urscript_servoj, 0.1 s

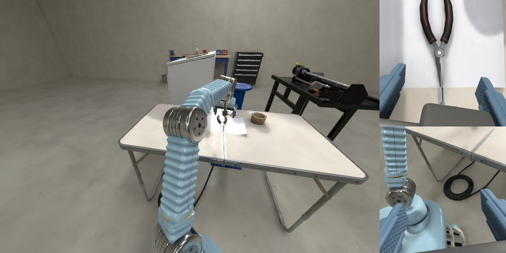R joints -46 -8 -21 97 33 82 114, 322 -39 967, -12 83 -55, 99 7 -11, 94. L joints 5 15 -16 68 -21 61 13, 566 518 828, 42 27 -87, 55 -84 0, 94. Torso joints 248. Camera 22 75 1172, 47 70 -54, 83 -56 0
servoj([-0.8079, -0.1370, -0.3610, 1.6860, 0.5818, 1.4298, 1.9943]) # right
rq_move(0) # right
servoj([0.0879, 0.2552, -0.2794, 1.1901, -0.3717, 1.0683, 0.2343]) # left
rq_move(0) # left
set_torso([0.248])

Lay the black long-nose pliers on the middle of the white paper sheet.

halt
